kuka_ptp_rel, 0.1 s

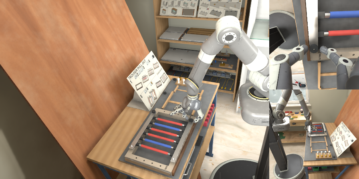R joints -30 32 -30 136 42 23 -28, 435 8 945, 4 -2 -100, 95 -32 4, 32, tips 0 -28 176, 30 124 157, 0 27 178, -30 124 157. Torso joints 879. Base. Camera 372 1226 2060, 26 -78 -58, -97 -23 -12

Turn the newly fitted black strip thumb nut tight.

PTP_REL {A1 2.91, A2 -0.53, A3 3.01, A4 -0.01, A5 -2.51, A6 -1.08, A7 -6.57}
GRIP(31.0)
